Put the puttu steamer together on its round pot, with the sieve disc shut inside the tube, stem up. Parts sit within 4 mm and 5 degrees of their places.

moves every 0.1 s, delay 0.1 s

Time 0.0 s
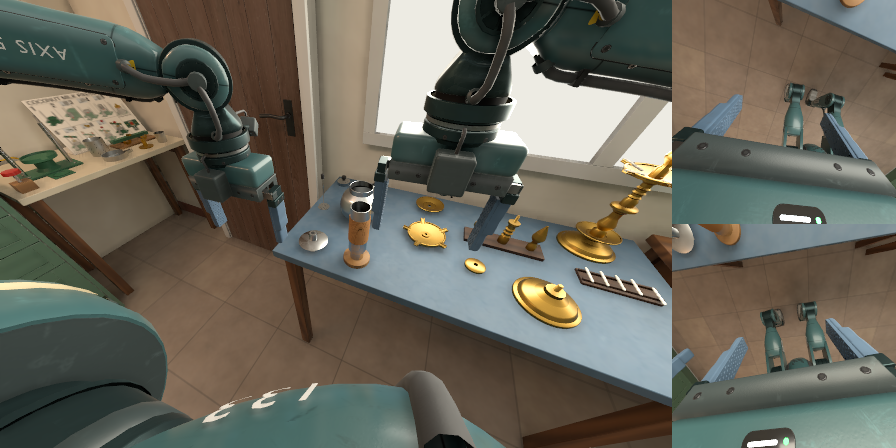C541 R530552303500600500595500468110e597510272 L466565319499600501595501469110e399495286

hold
B501501499
B503504497
B506509494
B509514491
B512518488
B515521485
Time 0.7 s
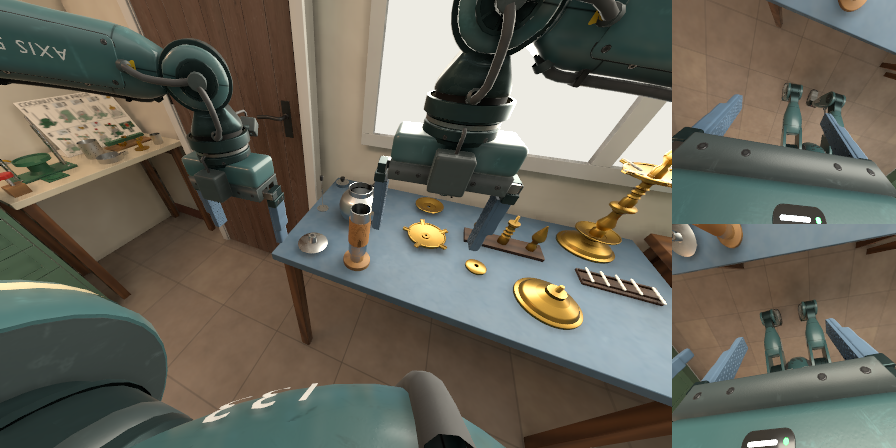C541 R530552303500600501595500468110e597510273 L466565319499600501595501469110e398495288

B517525482
B519528480
B521530479
B523533477
B525535475
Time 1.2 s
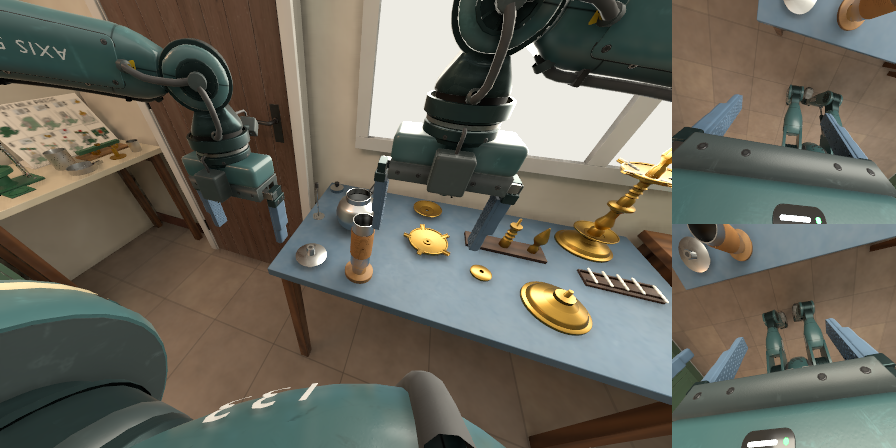C541 R530552303500600501595500468110e597510273 L466565319499600501595501468110e398495289

B526536475
B526537474
B526537474
B526537474
B525536475
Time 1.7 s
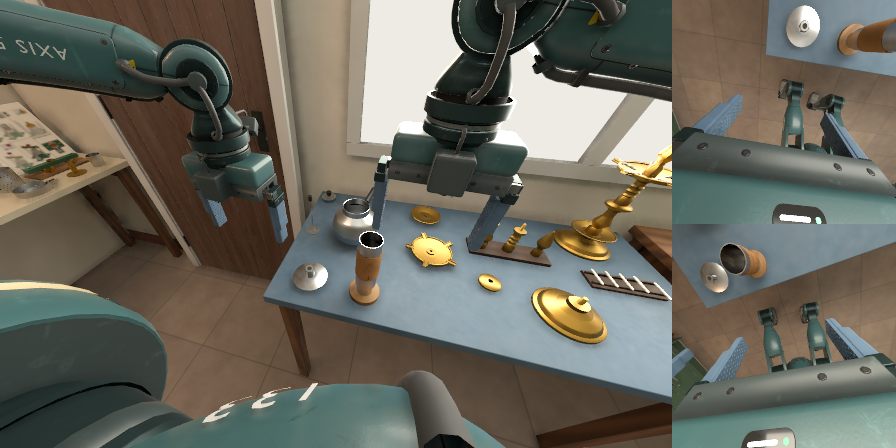C541 R530552303500600500595500468110e597510273 L466565319499600501595501468110e398495289

B525535475
B523533476
B522531478
B520528480
B518525483
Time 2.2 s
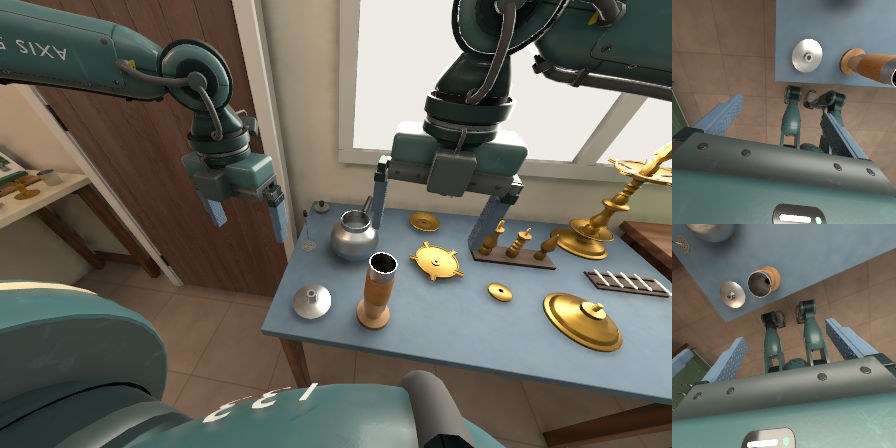C541 R530552303500600500595500468110e597510273 L466565319499600501595501468110e398495288

B515522485
B512518487
B509514490
B507510493
hold
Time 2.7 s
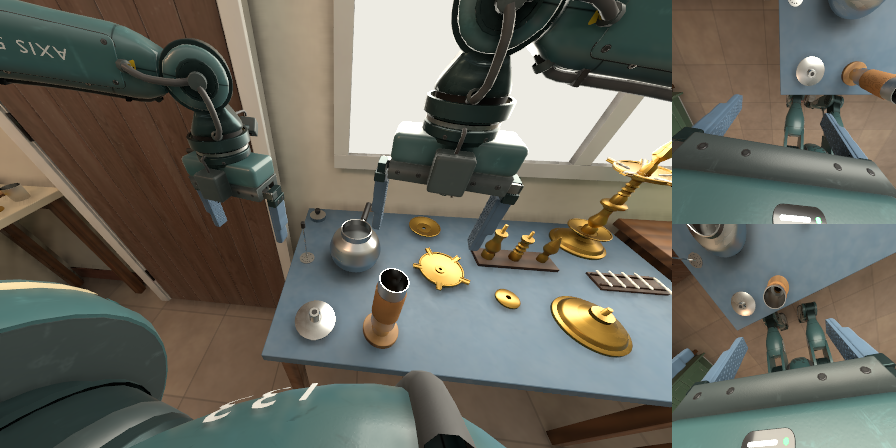C541 R530552303500600500595500468110e597510272 L466565319499600501595501468110e399495287

hold
hold
hold
hold
hold
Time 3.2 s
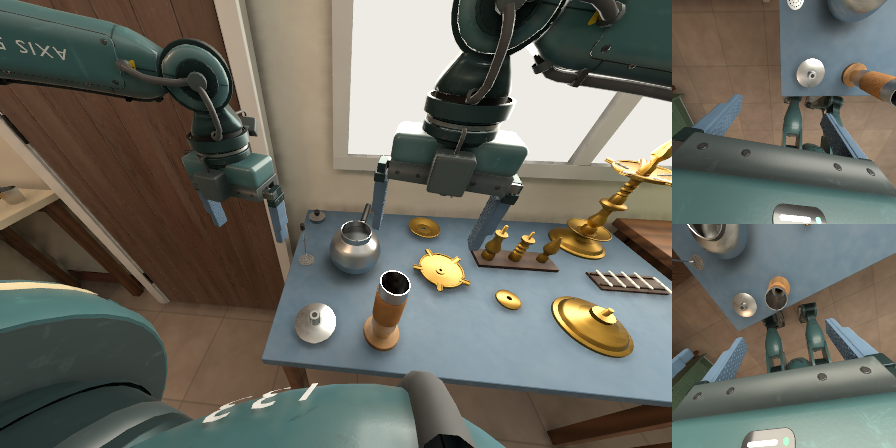C541 R530552303500600500595500468110e597510272 L466565319499600501595501469110e399495286

L499500500
L497500501500499500500
L494501503501497499500
L491502505501495499500
L487503506501494499500e491505492
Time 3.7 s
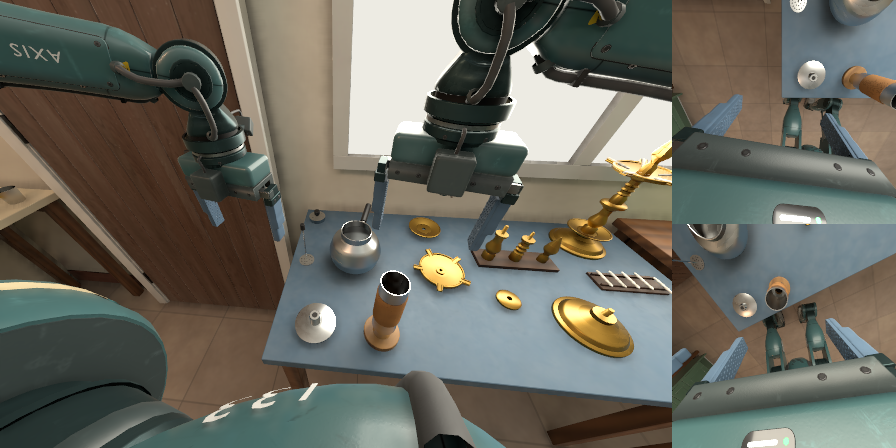C541 R530552303500600500595500468110e598510272 L463565320500600502596500472110e396497285

L484503507501492498500e488507490
L482505507501491498500e485511490
L480507506501490497500e483514488
L480510506501490497500e482517488
L480512505500489497500e482520489
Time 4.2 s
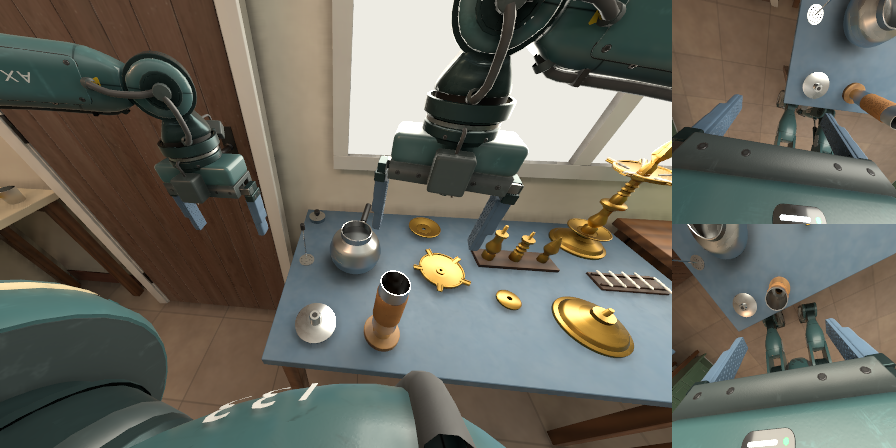C541 R530552303500600500595500468110e598510272 L453568324505600504599496489110e388504279

L480515505500489496500e482524490
L483518504499490495500
L486521502499490495500
L490524500498491495500e487533495
L496526499497493495500e489535499
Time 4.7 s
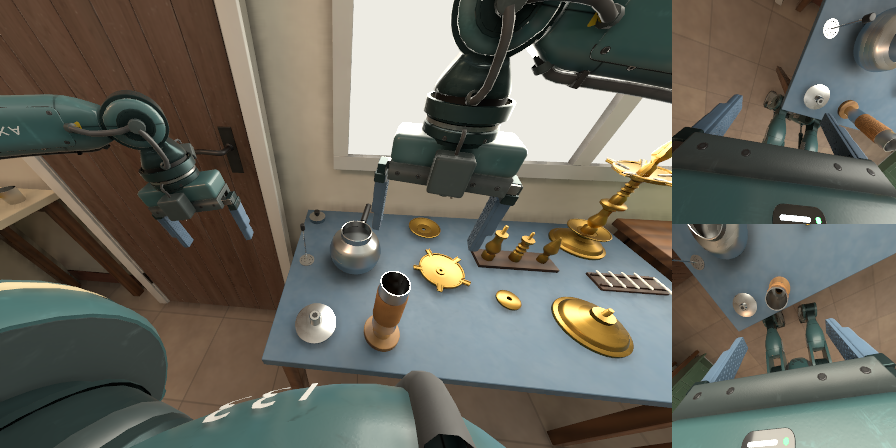C541 R530552303500600500595500468110e598510272 L444579325514599504599486509110e379520274

L502528498497494495500e492536502
L508530497497495495500e495537505
L515530496496498495500e497540510
L521529495496500495500e502538515
L526528495497502496500e506536518
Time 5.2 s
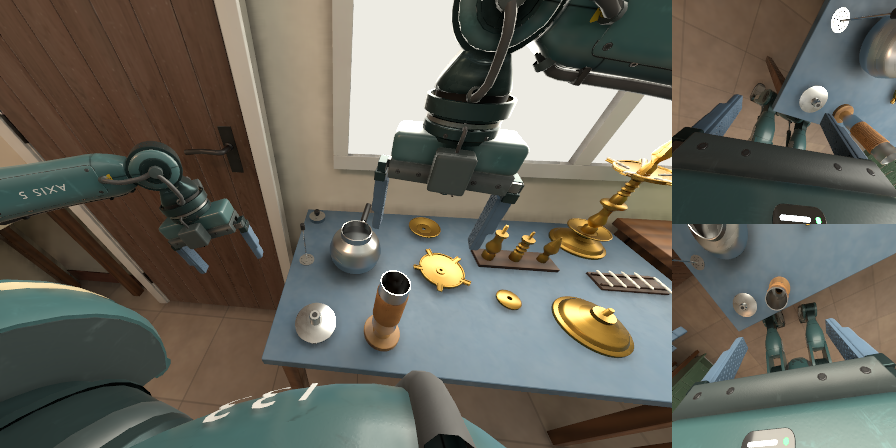C541 R530552303500600501595500468110e598510272 L449595324523597498596477517110e377540278

L530526493498504498500e509532521
L533523493499505498500e515529524
L535521492499507499500e518525527
L534519490500508501500e520519528
L533516491501509502500e522513529
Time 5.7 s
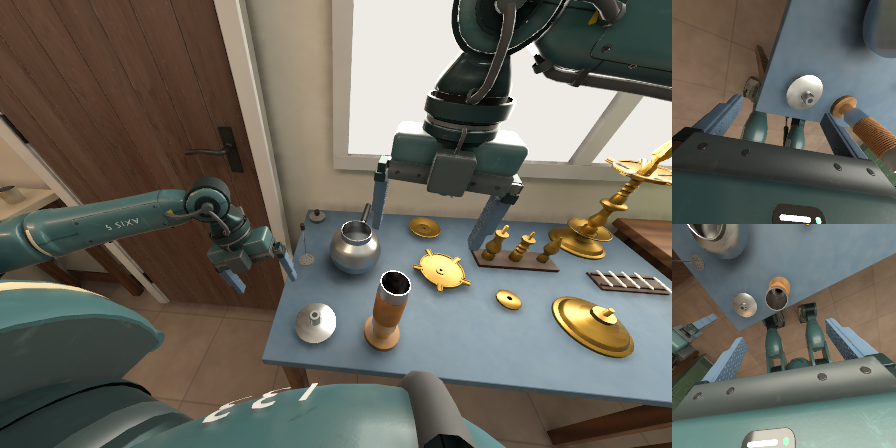C541 R530552303500600500595500468110e597510272 L466608320525597493597475508110e385555292

L532514490502510502500e524510528
L529513491503510503500e524506527
L525511491504510504500e525502526
L521509493505510505500e523499524
L517508494506509505500e524494522
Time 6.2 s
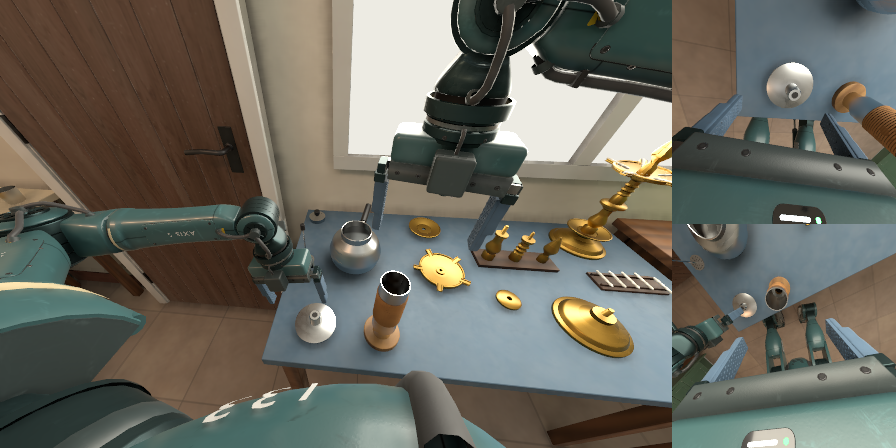C541 R530552303500600500595500468110e597510272 L481615315518598495598482489110e399558307

L514507495506509505500e522491520
L511506496506508505500e521492517
L508505498506507505500e520490515
L506504500506506505500e517490513
L504503501505506504500e515491510
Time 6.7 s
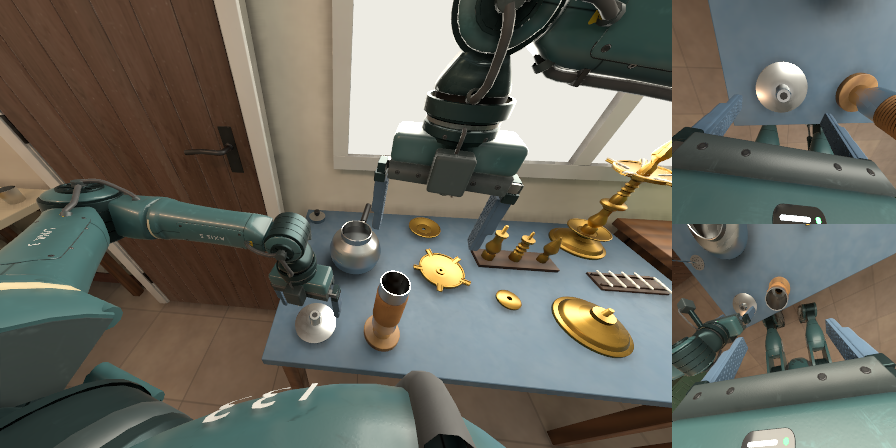C541 R530552303500600500595500468110e597510272 L487618314508600504596494473110e410553316

L503503501504505504500e511493508
L502502501504503503500e509494506
L501501500503502502500
L500501500e504497502
Le502497501
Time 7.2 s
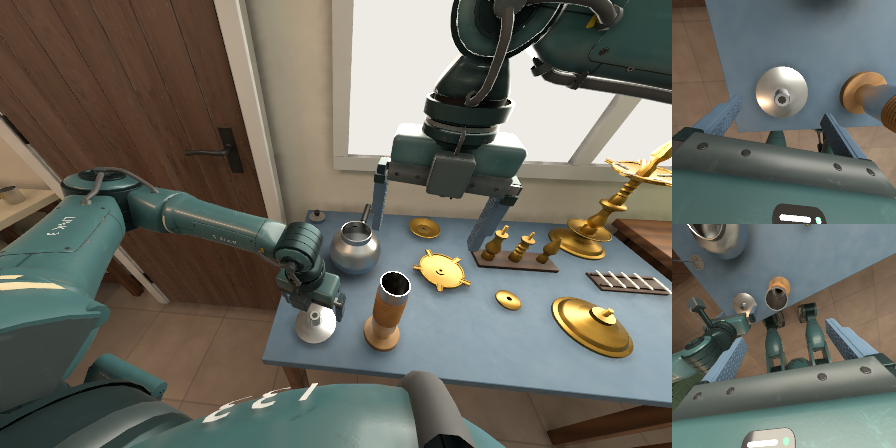C541 R530552303500600500595500468110e598510272 L488619314503600509595500467110e414550319

hold
hold
hold
L500508502500501500460
L500517503500501500460
L500525502500500500460
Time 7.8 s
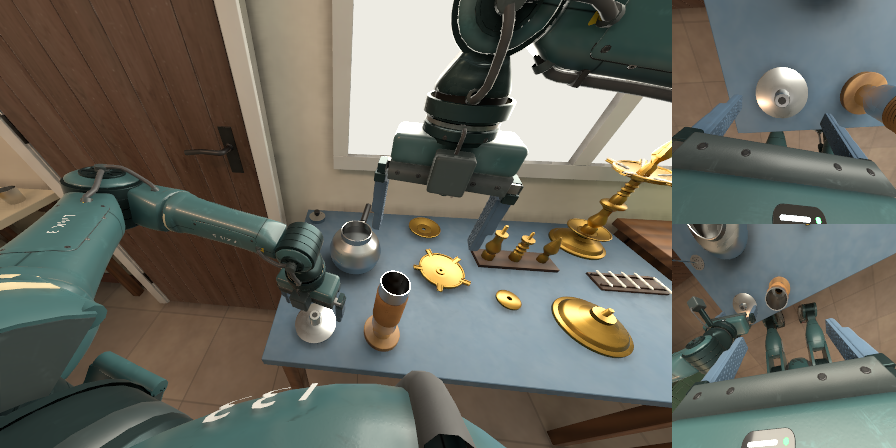C541 R530552303500600500595500468110e597510272 L488622315503600509594500467104e415551319

L500528502500500500460
L500523501500500500460
L500515500500500499463
L500507500
hold
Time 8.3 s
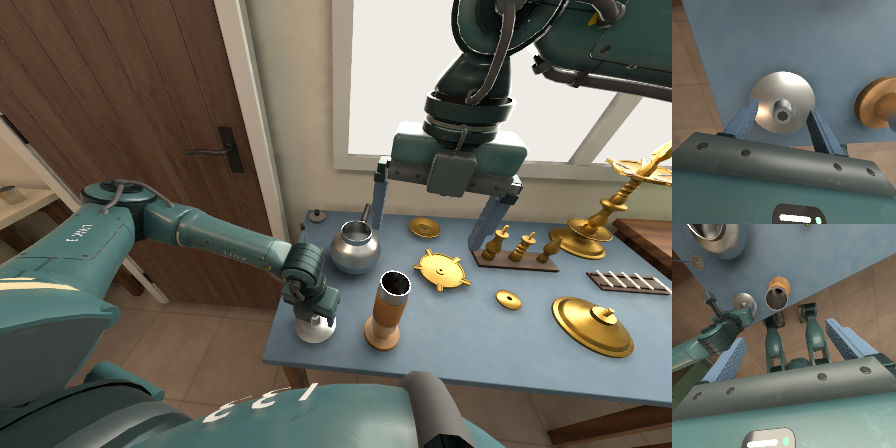C541 R530552303500600500595500468110e597510272 L488633315504600509594500467059e416556318

hold
L500499500500500500460
L500499500500500500460
L500500500500500500465
hold
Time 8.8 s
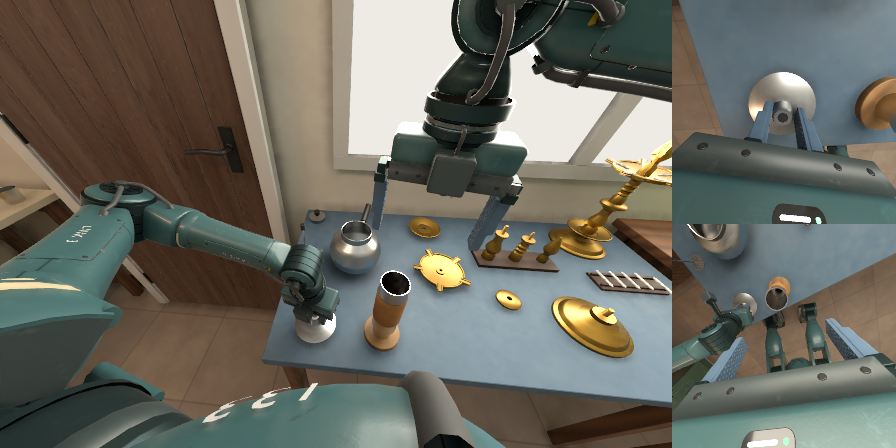C541 R530552303500600500595500468110e598510272 L488633315504600509594499467026e416556318

hold
hold
R503507503501498499466 L500492500
R505514507503495499500 L500482501
R506521510506491499500 L502471506
R505525510509488498500 L504464512500500501500
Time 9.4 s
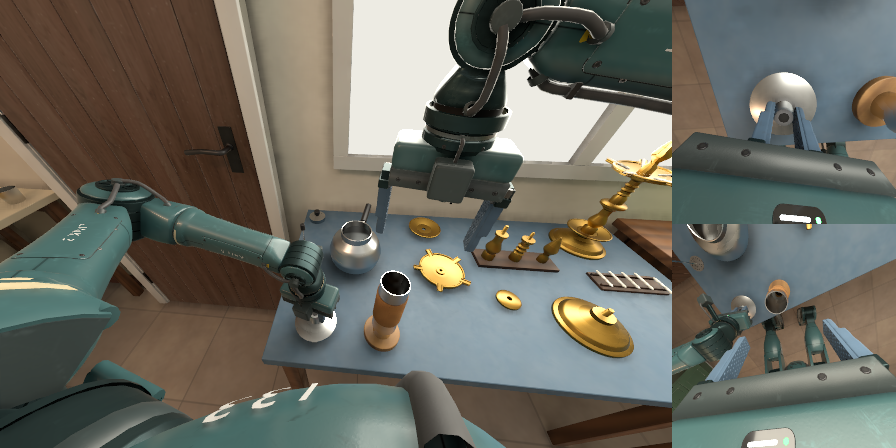C541 R532556305501600504596500473094e599513272 L488628315504600509594499467026e415553318

R503525509510486498500 L508459522
R500522508510486499500 L511459529
R498522508510486499500 L513461535
R496523506510486499500 L514464538e514481507
R492524505510487500500 L516468541e517481507
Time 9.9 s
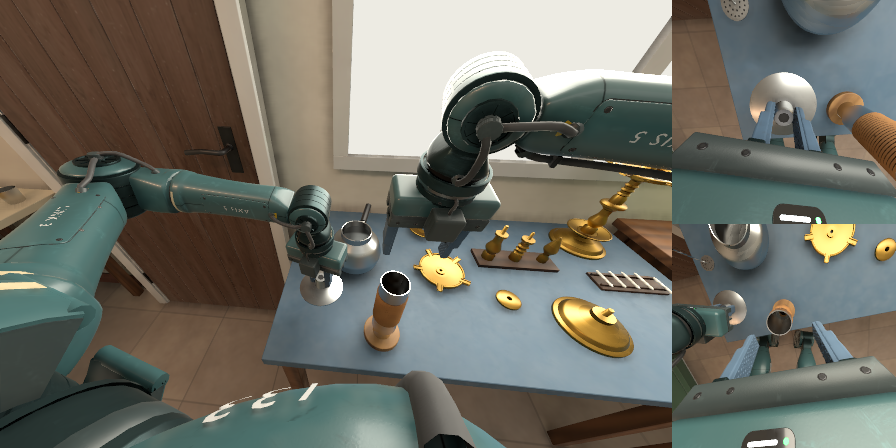C541 R532569310501598522600500498076e603519273 L493606330504600509594499467026e419542321

R490524504509488501500 L517472543501500500500
R489521502506490501500 L518477546
R491515500504494501500 L518481548
R494508500502497501500 L519488549
L519494549
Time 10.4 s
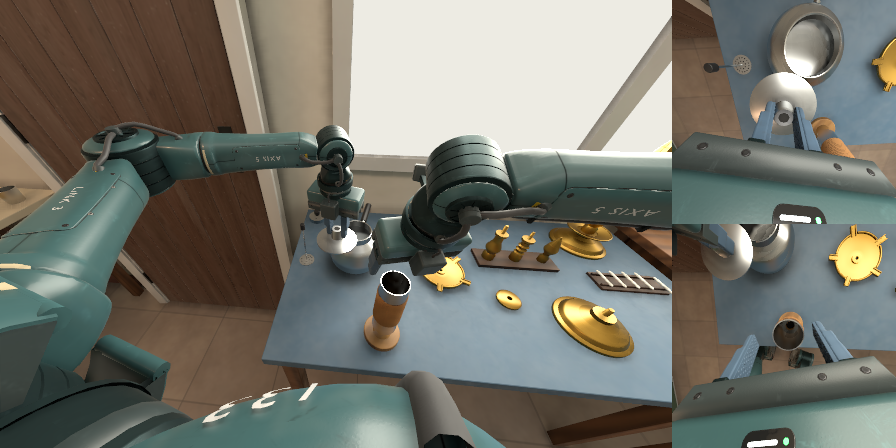C541 R527579311495594534599500516076e603525274 L502593355504600509594499467026e432537326

R500500500500500500500 L519501548
L517506543
L512508532
L508508520
L503505510
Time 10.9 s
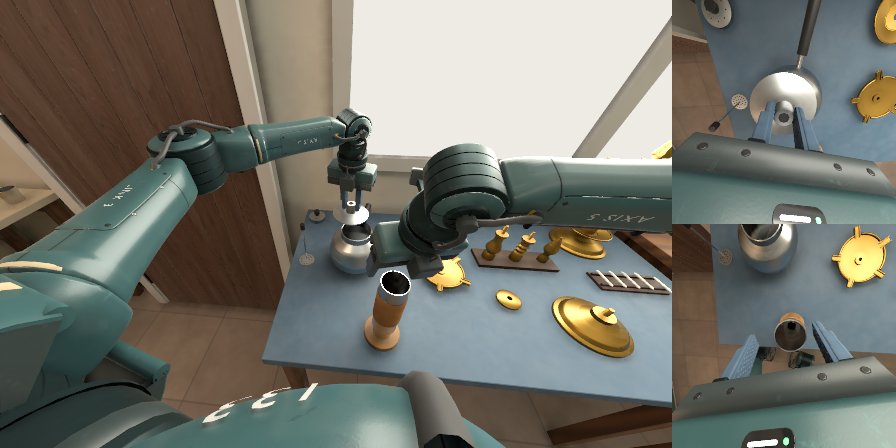C541 R527580311494594534599500516076e603524274 L510595377504600509594500467026e449539327

L501502503
hold
hold
hold
R502506501 L501502495
R504514501 L503504489
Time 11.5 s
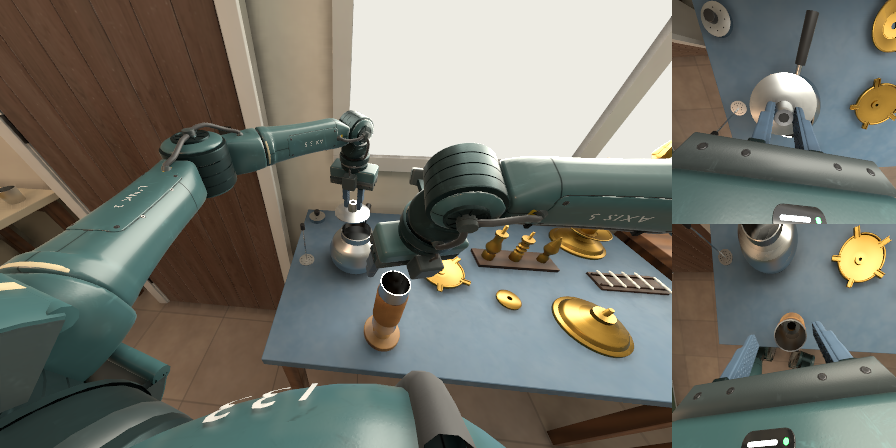C541 R527580311494594534599500516076e603525274 L510596378503599510594500467026e449540328

R504524501 L505507484499500500500
R503531500e501513502 L505508481
R501536500 L504507484
R500538500 L503505488
R500533500 L502506494
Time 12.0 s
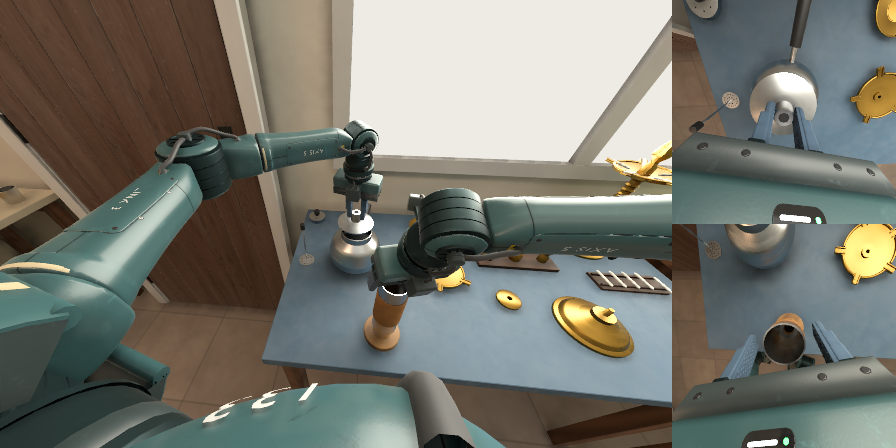C541 R528595312494594534599500516076e603533276 L513599370504600509594500467026e447541328

R500526499 L501509498
R500517499 L500510500
R500510500 L500509500
R500505500
L500501501
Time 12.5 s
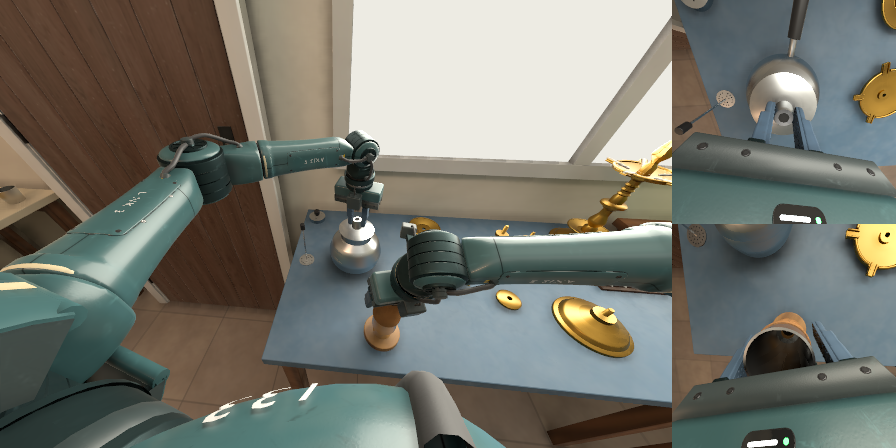C541 R528606311494594534599500516076e603538277 L513604369504600509594500467026e447543328

hold
R500500500501500500460
R500500500501500500460
R500500500500500500460
R500500501499500500460
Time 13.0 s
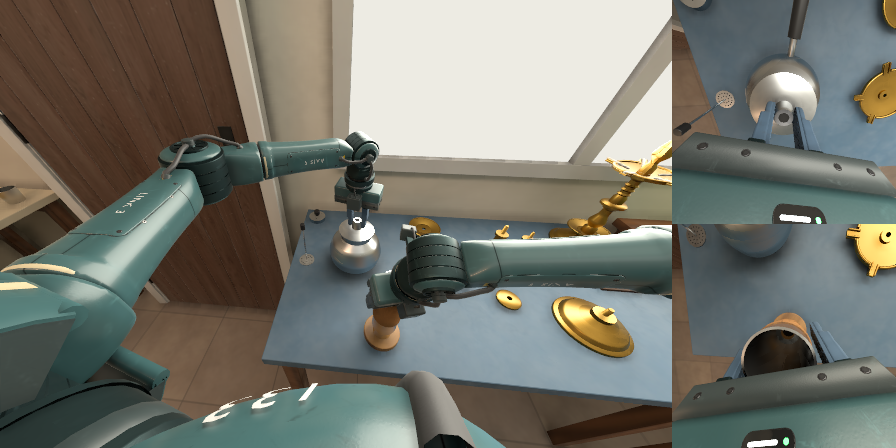C541 R528606311494594535599500516061e603539277 L513604369504600509594499467026e447543328

R500500501500500500460
R500500500500500500490
R500500500500500500490
R500500500500500500490
hold
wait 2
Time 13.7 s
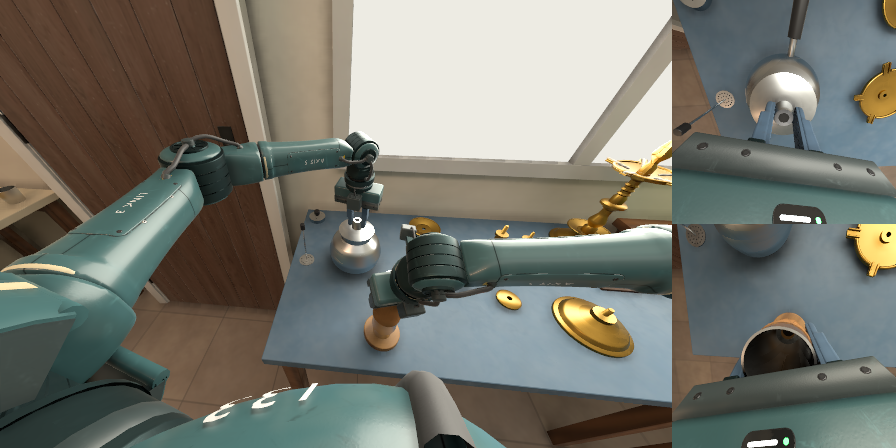C541 R528606311494594534599500516058e603539277 L513604369504600509594499467026e447543328

hold
L500501501500499500514
hold
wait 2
R500495500 L500495499
R500488500 L500486499
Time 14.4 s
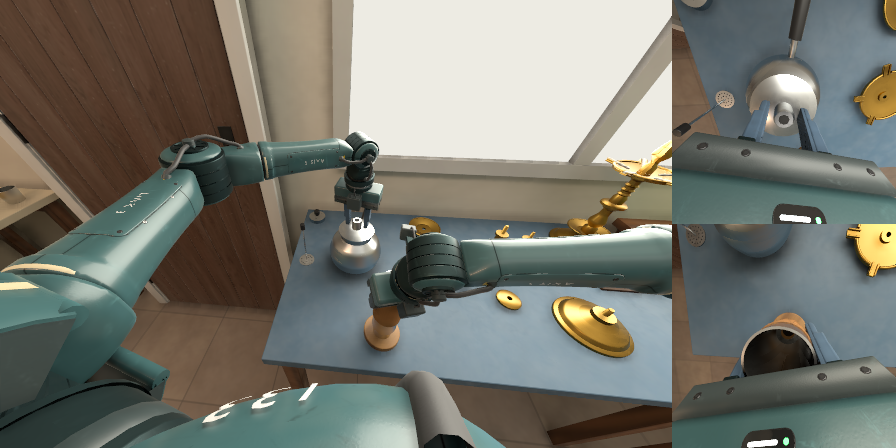C541 R528606311494594534599500516058e603538277 L513604369504600509595499468040e447543328

R500478502 L498478499
R499469505 L496475498
R497463512 L486479493
R495460521 L471488487
R493458529 L458498482500500500490
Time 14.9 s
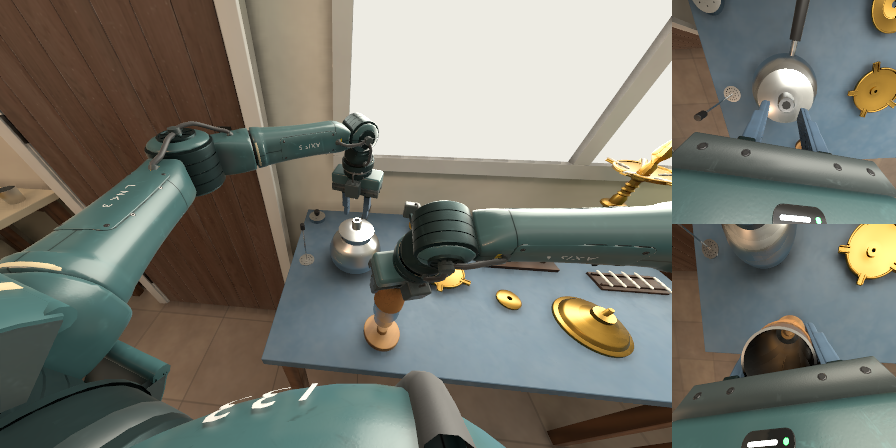C541 R527591315494594534599500516058e602529276 L509593367504600509595499468040e439538327

R492461533 L453505479
R492464537 L451510477e448502485
R491467539 L450513477e449503481
R490471542 L451514478e452505478
R489475545 L454514479e457505476
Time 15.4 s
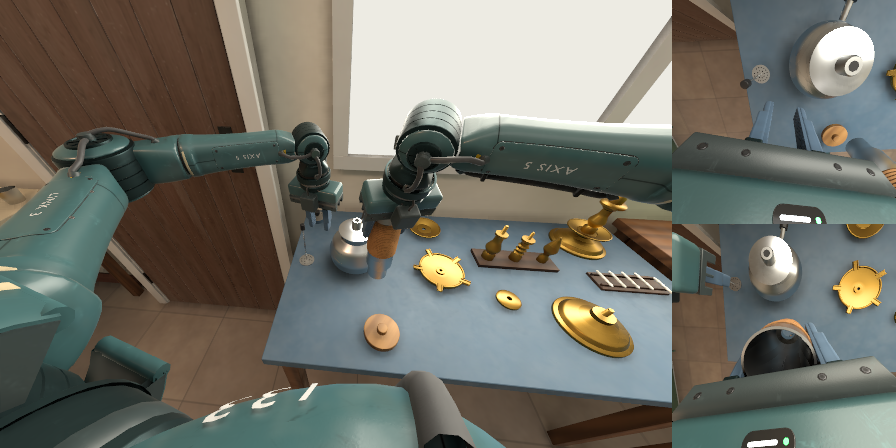C541 R523572334494594533599500516058e591522281 L484597354504599509595499468030e412540318

R490481547 L462512482
R490487549 L473508488
R489493548 L485505494
R490500545 L494502497
R492505537
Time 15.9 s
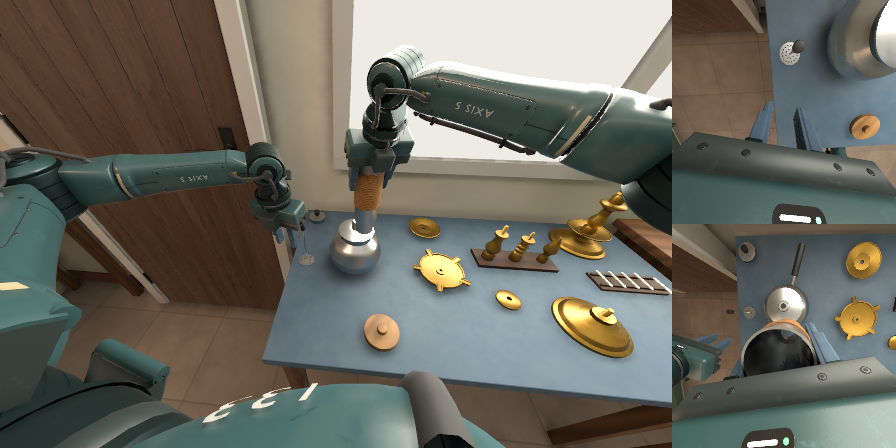C541 R517564360494594533599500516058e569523288 L469602347504600509595499468030e400541310

R495506526
R497505515
hold
hold
hold
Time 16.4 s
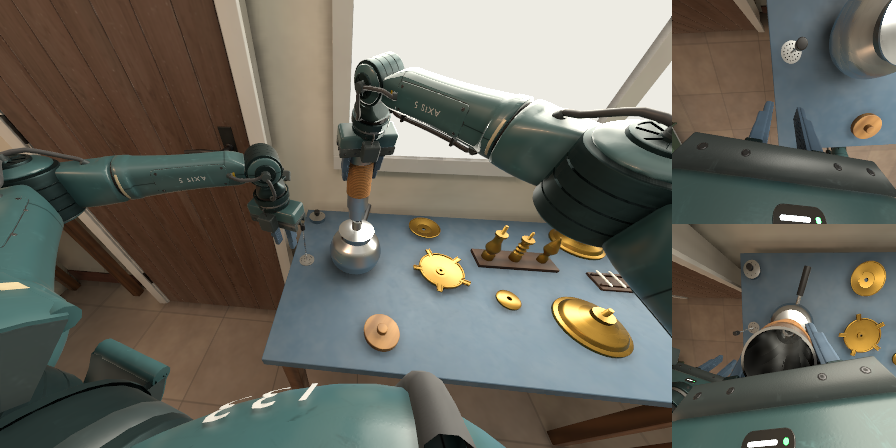C541 R515566369494594534599500516058e560526289 L469602347504600509595499468030e400541310

hold
hold
R502502500
R503506500
R502510500
R501512499
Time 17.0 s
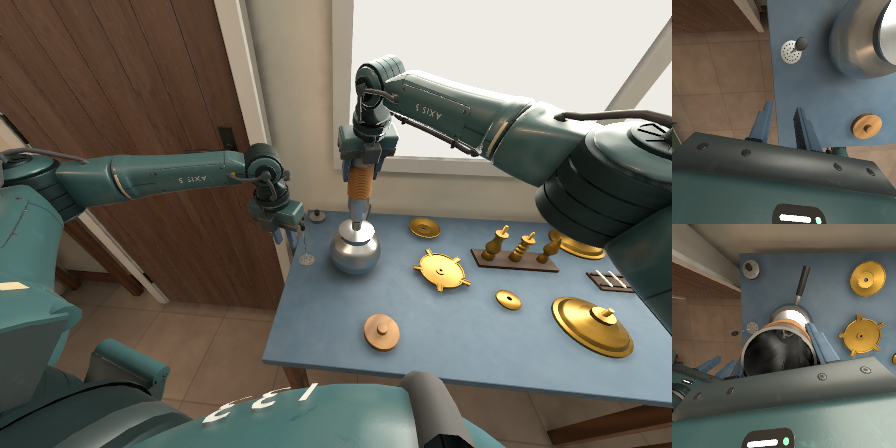C541 R516568369494594534599500516058e561527290 L469602347504600509595499468030e400541310

R500514499
R501516500
R500518500
R500524501
R500527501
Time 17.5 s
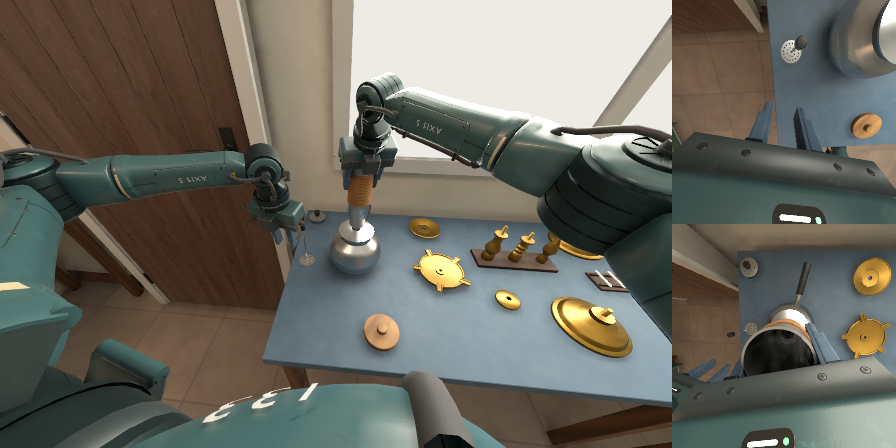C541 R516574369494594535599500516058e563530291 L469602347504600509595499468030e400542311

R501528501
R501527501
R501529500
R501530500
R501527500
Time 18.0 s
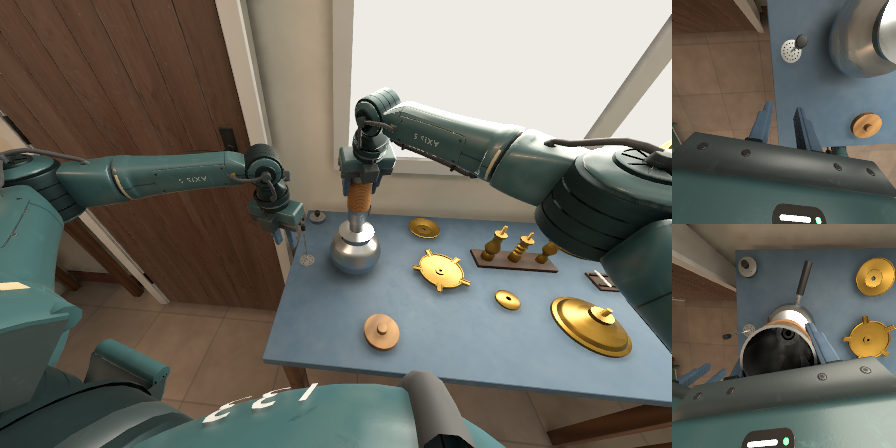C540 R516577370494593536599500517058e564531291 L469602347504599509595499468030e400542311

R501516500
R501504500
R501502500
R501501500
hold
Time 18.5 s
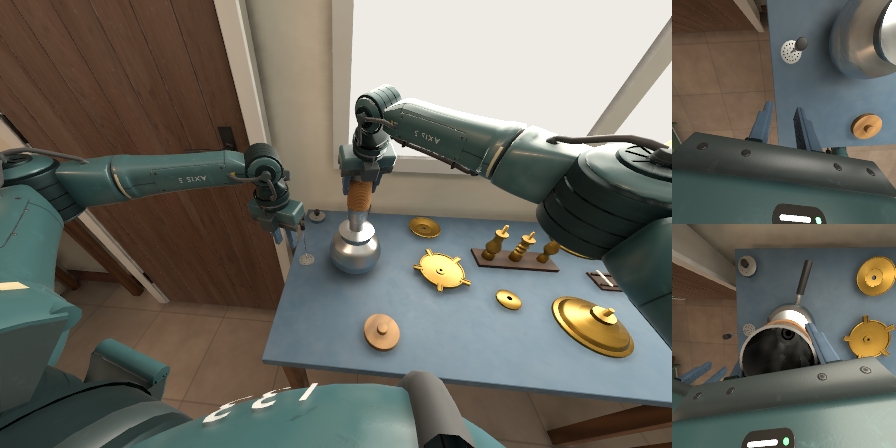C541 R516577369494593535599500516058e564531290 L469602347504600509595499468030e400541310

hold
R500502499499500500514
hold
hold
hold
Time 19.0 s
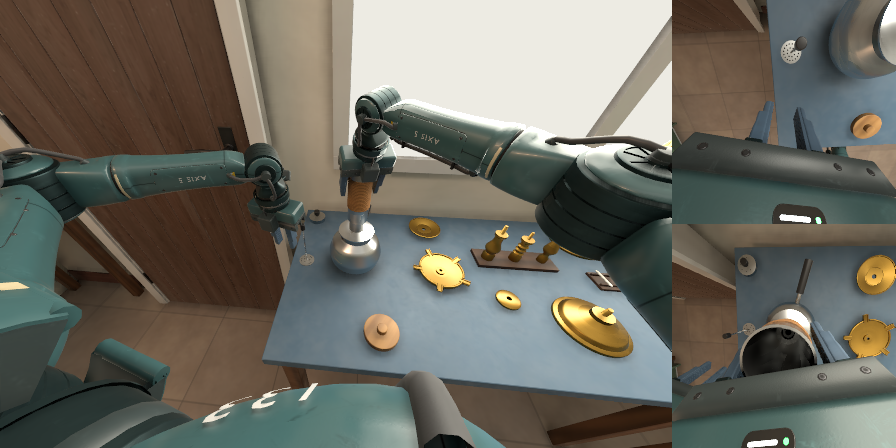C541 R516577369494594535599500516072e564531290 L469602347504600509595499468030e400541310

R501501500 L500500501
R502496494 L502496505501500500500
R502489488 L505490511502500500500
R503483481 L509485520504501499500
R504481475 L512483528505501498500
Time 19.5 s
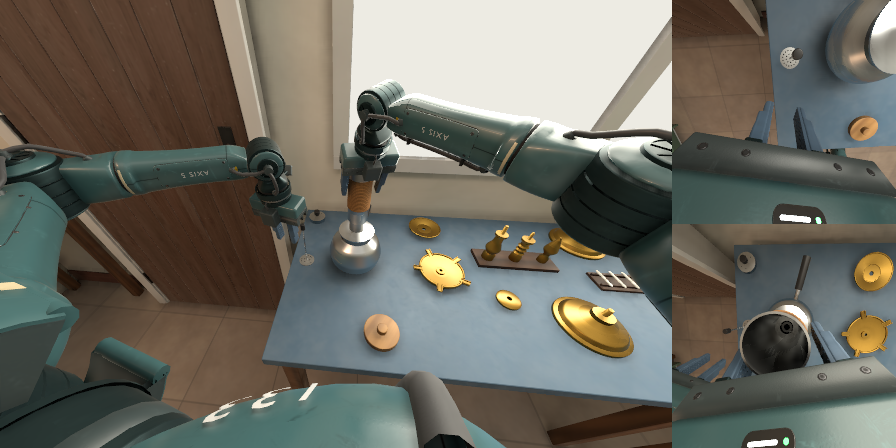C541 R517573364494594534599500516072e569528289 L471598352504599512594500467030e402540312

R505481471 L514487533506500498500
R506484467 L514492534506500498500
R508492458 L511498526505500499500
R509500450499500500497 L507502516
R510508447499500500497 L504503507501500499500
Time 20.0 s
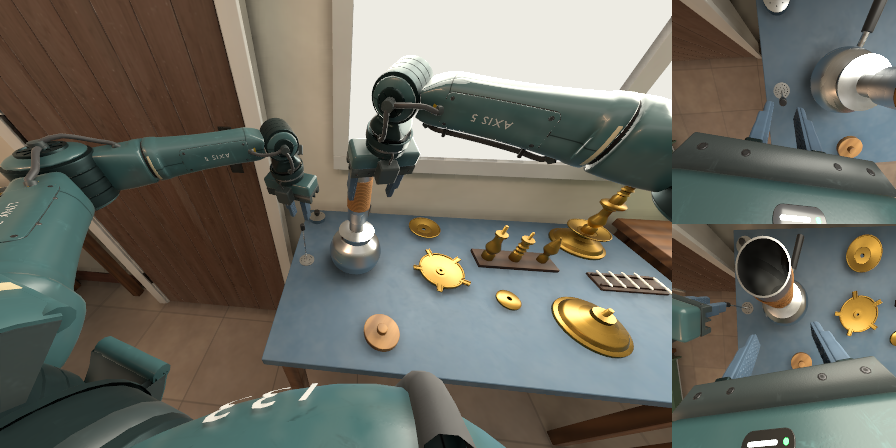C541 R520567343494594535599500516069e586522283 L476594366506598520594501467030e410540317

R510512447
R509515450
R508514455 L499500500
R506512467
R504508478
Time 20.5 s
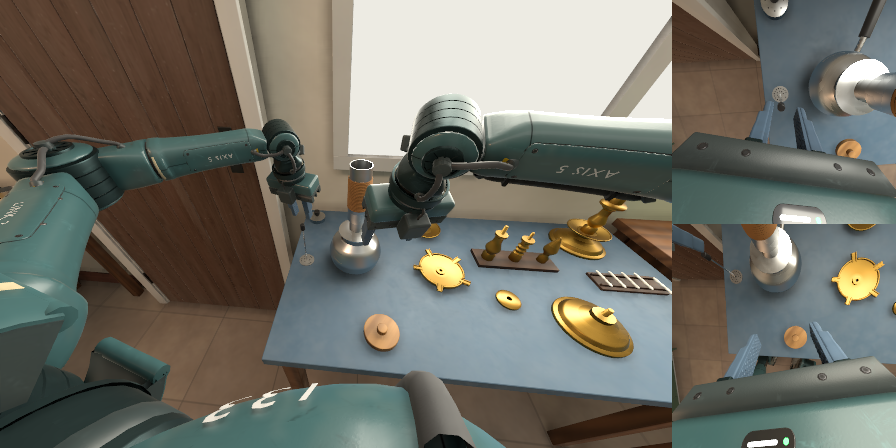C541 R525573319494594535599500516069e599522276 L476595367507598521594500467030e410540317

R502504489e504497496
hold
hold
hold
hold
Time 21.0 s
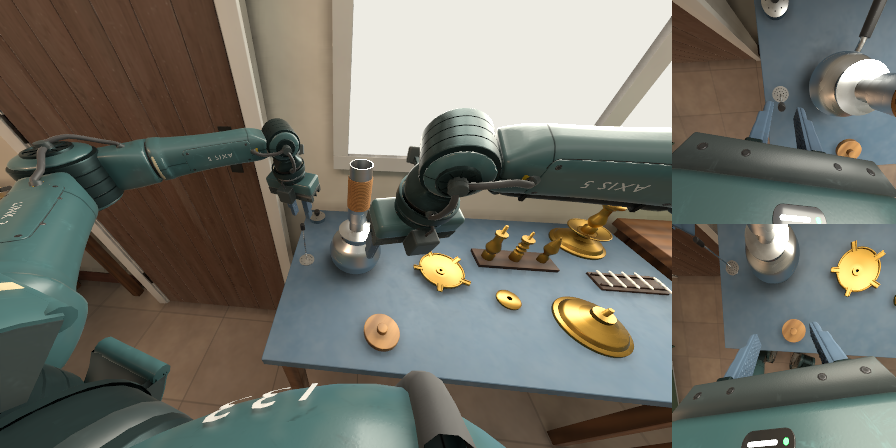C541 R526574316494594534599500516069e600521275 L476594367507598520594500467030e410540317

L500507499
L499513498
L499519498e499503499
L499521499
L500517500
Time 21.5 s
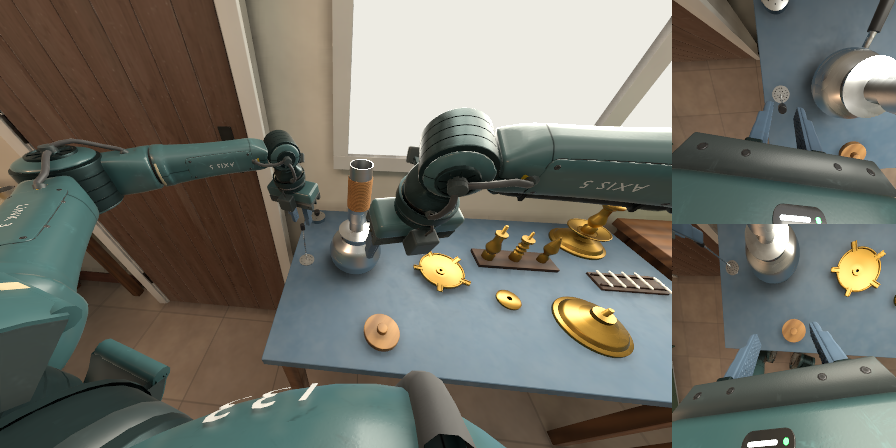C541 R526574316494594534599500516069e600521275 L476602366507598521594500467030e409542317

L500511500
hold
L500501500
L500500500500500500470
hold
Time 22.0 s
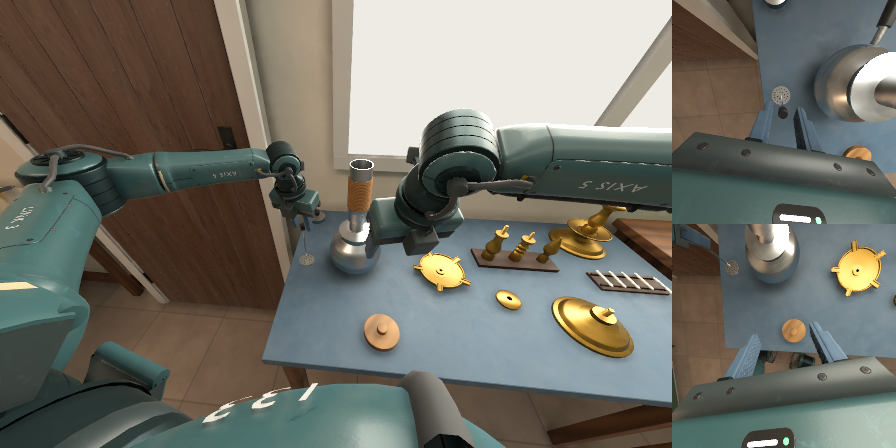C541 R526574316494594534599500516069e600521275 L476605366507598521594500467025e410543317

hold
hold
hold
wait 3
L500491500
L500480500
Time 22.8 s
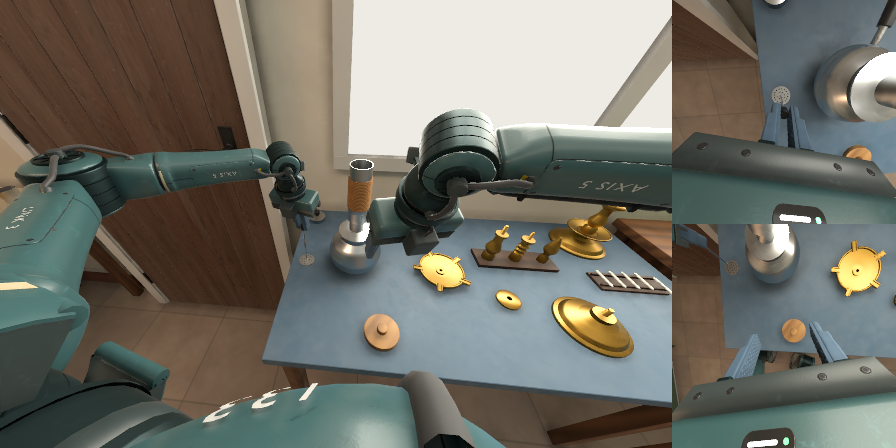C541 R526574316494594534599500516069e600521275 L476605366507598520594500467012e409542317

L500467500
L499458500
L500450500
L501446500
L502445500
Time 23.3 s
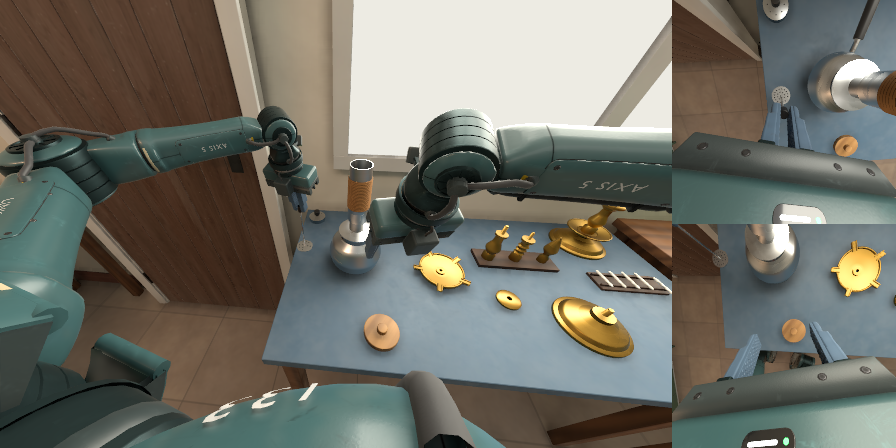C541 R526574316494594534599500516069e600521275 L476583366508598520594500467012e410535316

L503445500
L504445500e512475502
L505445500e515473502
L506445500
L508445500
